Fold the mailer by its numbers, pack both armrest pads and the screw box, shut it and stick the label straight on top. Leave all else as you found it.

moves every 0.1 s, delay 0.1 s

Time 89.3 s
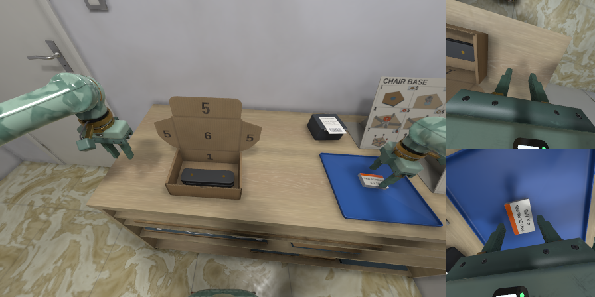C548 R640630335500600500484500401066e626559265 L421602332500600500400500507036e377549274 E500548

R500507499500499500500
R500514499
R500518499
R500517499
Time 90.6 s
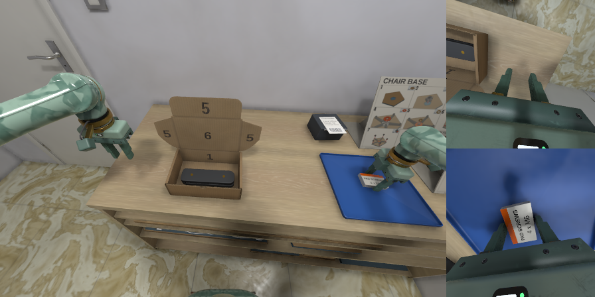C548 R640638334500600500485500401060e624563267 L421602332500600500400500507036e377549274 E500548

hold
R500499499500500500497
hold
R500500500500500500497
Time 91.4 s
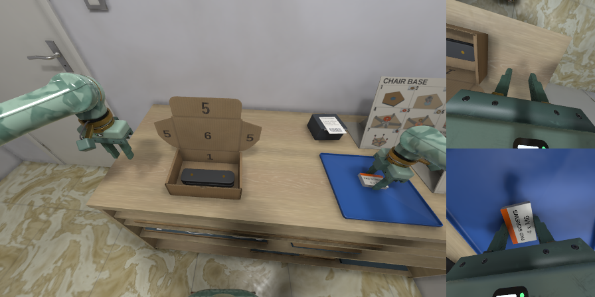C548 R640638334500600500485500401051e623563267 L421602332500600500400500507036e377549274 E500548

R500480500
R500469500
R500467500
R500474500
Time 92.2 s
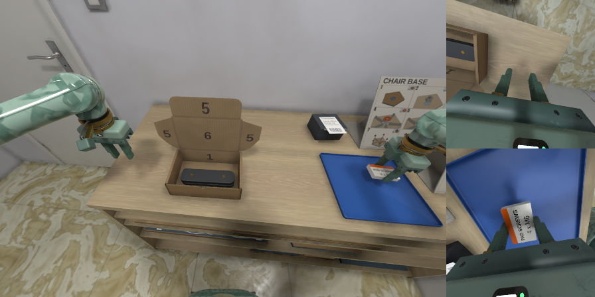C548 R640624334500600500485500401051e627557264 L421602332500600500400500507036e377549274 E500548

R445491499500498500500
R432489499500498500500
R432489499500498500500
R432490499
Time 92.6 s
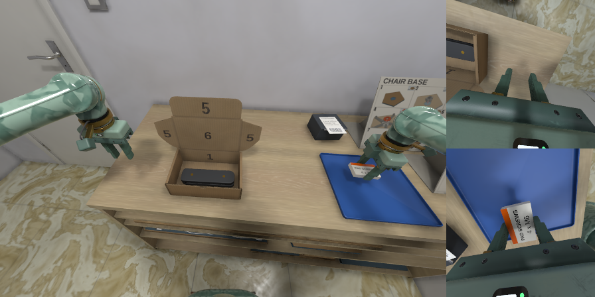C548 R617621334500600500488500401051e628556263 L421602332500600500400500507036e377549274 E500548

R433490499500498501500e491499516
R432489499
R431488499500498501500
R431489499
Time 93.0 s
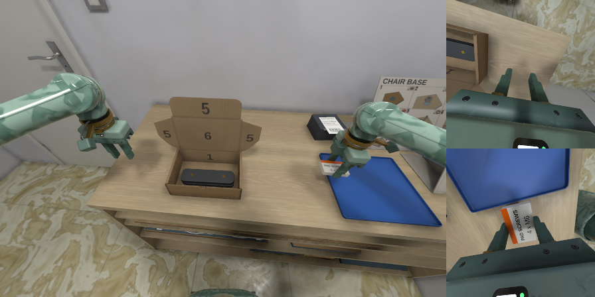C548 R589617333500600500490500400051e624557268 L421603332500600500400500507036e377549274 E500548

R432490500499498501500
R432492500
R432493500500499500500
R432496500500499500500
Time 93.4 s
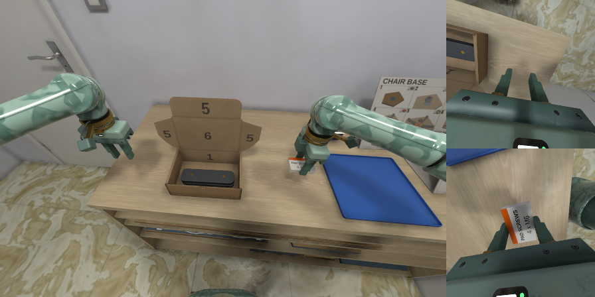C548 R560613333500600500492500400051e614558281 L421603332500600500400500507036e377549274 E500548

R432497501
R433498502
R432499502
R432500502
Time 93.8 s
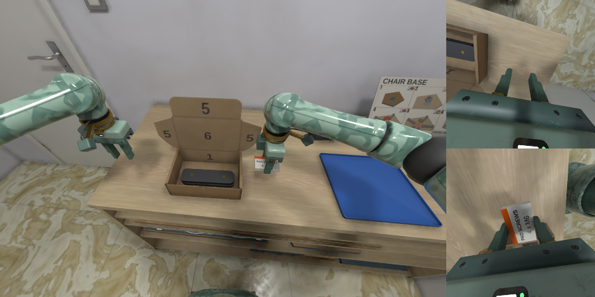C548 R531612333500600499493499400051e595559295 L421603332500600500400500507036e377549274 E500548

R433500502501499501500
R433500502
R434501502
R438507502
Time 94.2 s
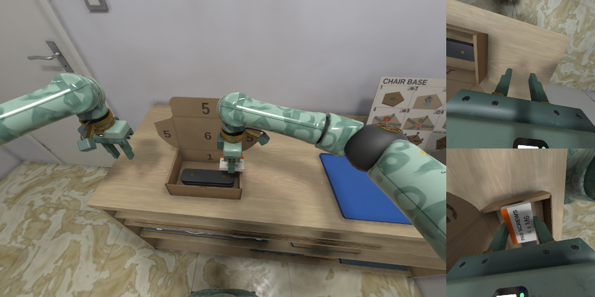C548 R502613334500600500494500400051e571558303 L421603332500600500400500507036e377549274 E500548

R446515502
R469531501
R489542500
R501536500
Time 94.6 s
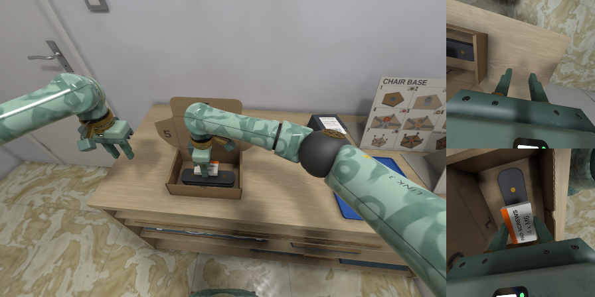C548 R484622335500600499494499400051e548562302 L421603332500600500400500507036e377549274 E500548

R502522500
R502510500
hold
hold
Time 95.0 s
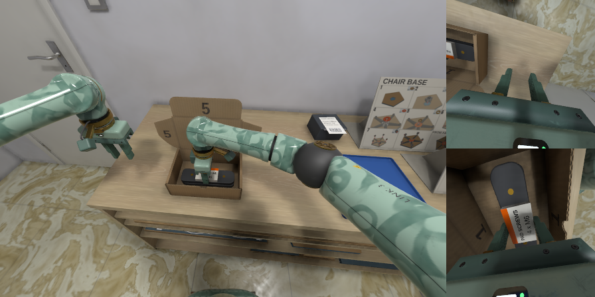C548 R484631335500600500494500400051e547567300 L421603332500600500400500507036e377549274 E500548

hold
R500500500500500500519
hold
hold
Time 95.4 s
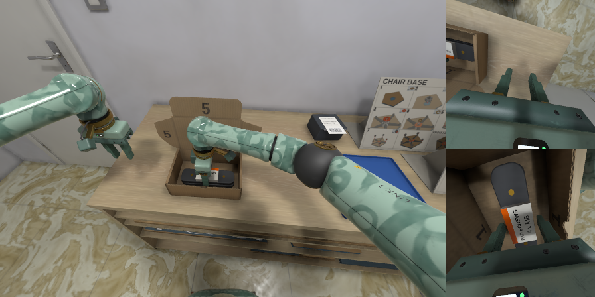C548 R484631335500600500494500400070e547568300 L421603332500600500400500507036e377549274 E500548

hold
R500497500 L501499500501502499514
R500484500 L504496504506512494500
R500470500 L507492508511523488500
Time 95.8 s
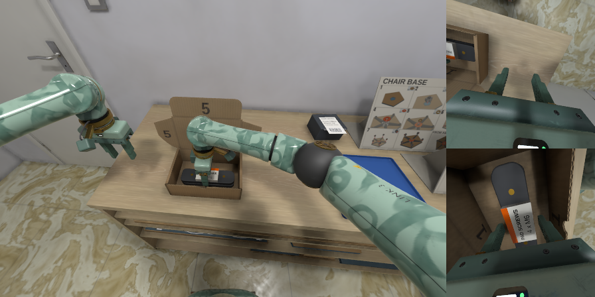C548 R484630335500600500494500400070e547567300 L421603332502600501401501510050e377549274 E500548

R500463500 L509490509513529485500
R503462500500500500480 L510489509514530485500
R521463500500500502500 L510489508514530485500
R539464500500500504500 L510489508514530484500
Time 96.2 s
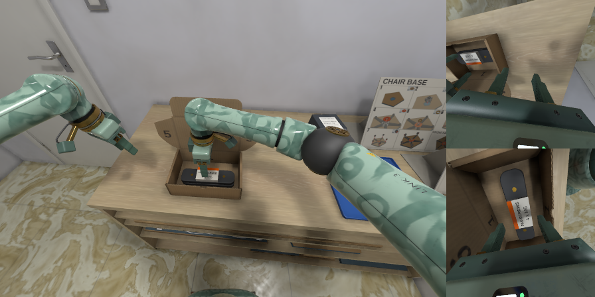C548 R485614335499600500494500400053e550560303 L425599336526595514415516551050e373553268 E500548

R549464500500500505500 L511489509514530484500
R550465500499500505500 L511489510514530485500
R549465501499500505500 L510489511514530485500
R550465501499500505500 L510490514514530485500
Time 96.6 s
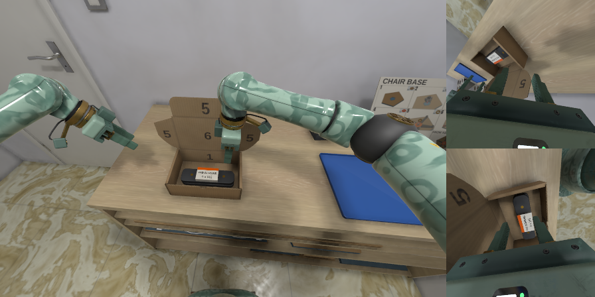C548 R505599335492600501494500400050e572554304 L429594340554583514450518585050e373556265 E500548

R549465502500500505500 L511491521513528486500
R547466506500500504500e539487487 L511492529513527486500
R537473519500500504500 L510495534511524488500
R525482532499500504500 L509497535509519490500
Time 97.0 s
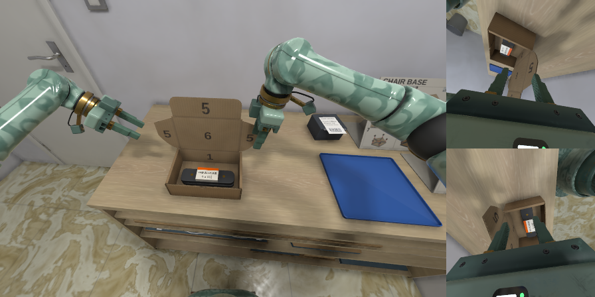C548 R525584337485599502494501400050e591547299 L433590351575567502492507599050e382562276 E500548

R511491540499500504500 L506499523506511495500
R502497539500500503500 L503500507
R499500524
R499500509 L499499499
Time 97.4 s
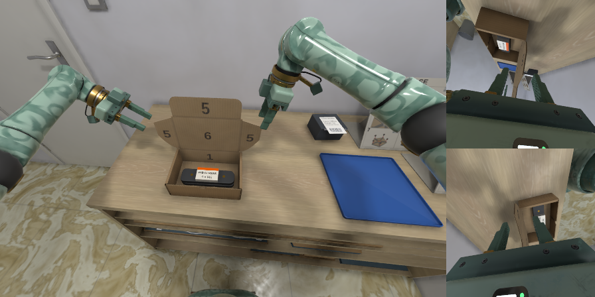C548 R529581353479598500494499400050e589546301 L435590358579561495506500600050e395560289 E500548

R500500501501500500500
R500500500 L501499500500500500500
hold
R499502500 L501501499
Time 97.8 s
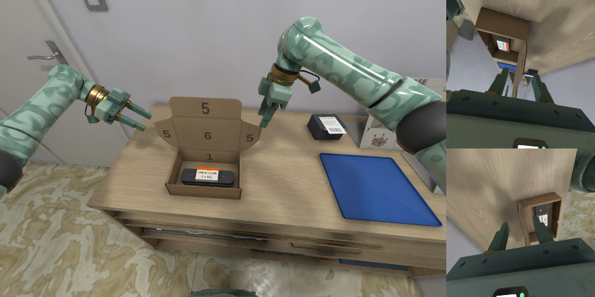C548 R529581354479598501494500400050e587546301 L435590358579562496506500600050e395560289 E500548

R497513501 L511508501500501500500
R495525502 L521515503
R495527502500501500500 L522516503499501500500
R496522500 L518513501
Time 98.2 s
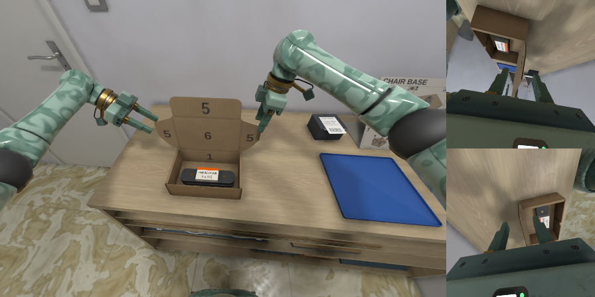C548 R527588355479598501494500400050e586549301 L441594359579561495507500600050e397562290 E500548

R497517499 L514510499
R497514499 L513508498
R498508500 L507505499
R499503500
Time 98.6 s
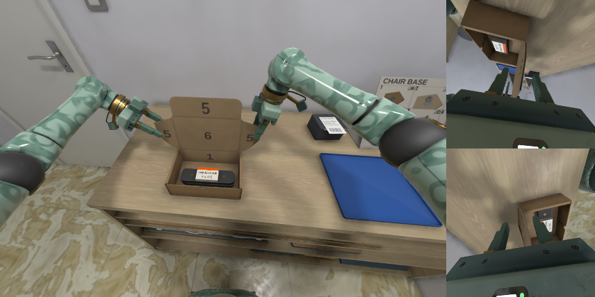C548 R526595355479598501493500400050e584554301 L447599359579561494507501600050e400565290 E500548

hold
R500499499500500500460 L500499499500500500460
R500499499500500500460 L500499499500500500460
R500499499500500500460 L500500499500500500470
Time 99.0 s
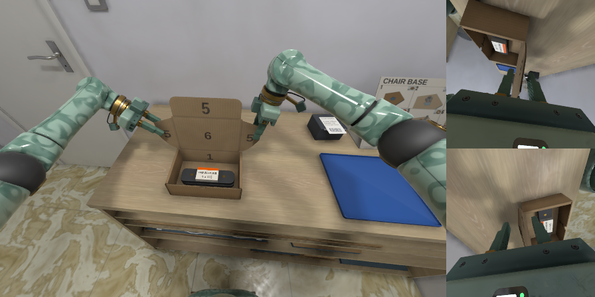C548 R526596355479598501493500400030e584554301 L447599359579561494507501600014e401565290 E500548

R500499499500500500486
hold
hold
hold
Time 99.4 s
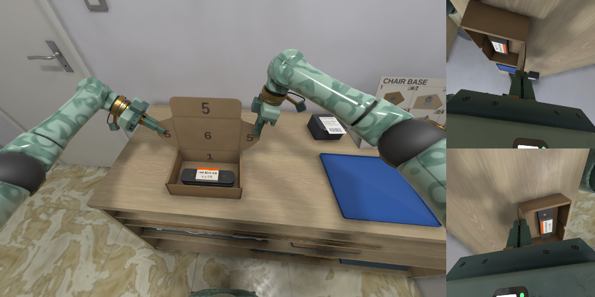C548 R525596355479598501494500400002e584554301 L447599359579561494507501600002e401565290 E500548

hold
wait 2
R499499494500513500500 L500499496501487501500
R498499489500527500500 L500499492501473501500
R495499485500536500500 L501500487501465500500
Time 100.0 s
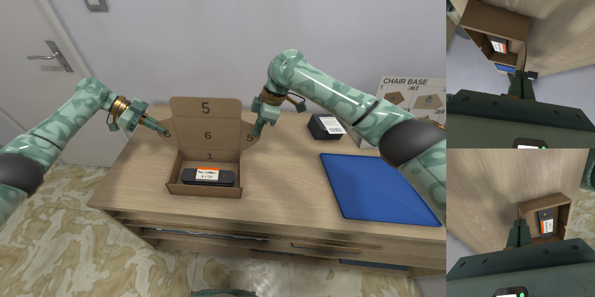C548 R525596354480598502487500401002e585554300 L447599359579562499500501600002e397567287 E500548

R493499485500539500500 L502500487500461500500
R492499486499539500500 L505500488500461500500
R491498488499537500500 L506500488500464500500
R490498491499536499500 L508500489500466500500
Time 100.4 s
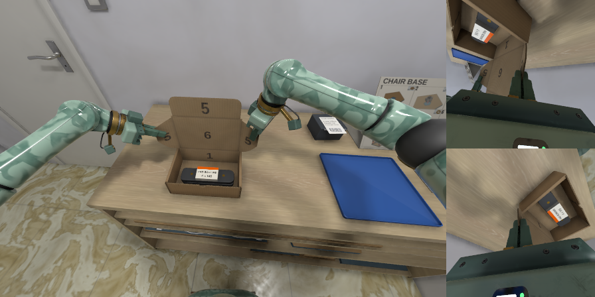C548 R523596348484598514437500422002e590552299 L448599354567562542447500585002e380571267 E500548

R489498493499535499500 L509501491499467500500e505517492
R488499493499536500500e486491507 L511501492499466500500e520531501
R485499495500537500500 L511501494499463500500e533538510
R485499497500538500500 L512501497500463500500
